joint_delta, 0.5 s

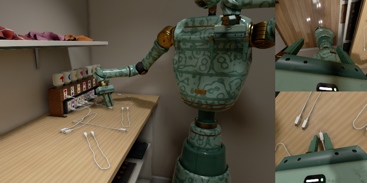R joints -22 43 40 82 118 -120 -68, 221 -546 30, 13 49 -86, 97 -25 0, 21. L joints 117 42 -87 133 -102 112 -125, 295 141 359, 0 0 -100, 0 -100 0, 110. Torso joints 407. Base. Camera 1195 317 412, -81 -54 -22, -56 83 0

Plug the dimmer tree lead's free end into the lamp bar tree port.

R517487494482477503482500 B500500500
